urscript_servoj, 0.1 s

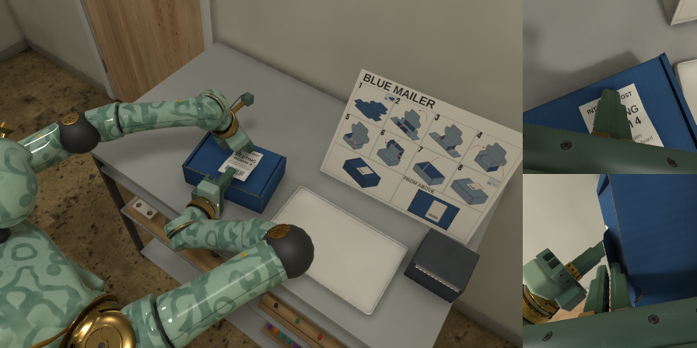R joints -58 146 50 131 27 -107 -114, 608 -140 874, 99 8 -14, -14 -1 -99, 4. L joints 112 -15 -86 39 101 -80 49, 709 -133 873, 41 -25 -88, -50 -86 1, 0. Torso joints 143. Base. Camera 99 -513 1701, 53 29 -80, 51 -86 2
servoj([-1.0116, 2.5429, 0.8664, 2.2885, 0.4773, -1.8610, -1.9971]) # right
rq_move(245) # right
servoj([1.9561, -0.2593, -1.5031, 0.6823, 1.7572, -1.4016, 0.8511]) # left
rq_move(255) # left
set_torso([0.143])
set_base([0.000, 0.000, 0.0000])

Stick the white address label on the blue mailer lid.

servoj([-1.0048, 2.5411, 0.8683, 2.2920, 0.4827, -1.8585, -1.9999]) # right
rq_move(236) # right
servoj([1.9518, -0.2669, -1.5032, 0.6659, 1.7568, -1.3989, 0.8410]) # left
set_base([0.000, 0.000, -0.0003])
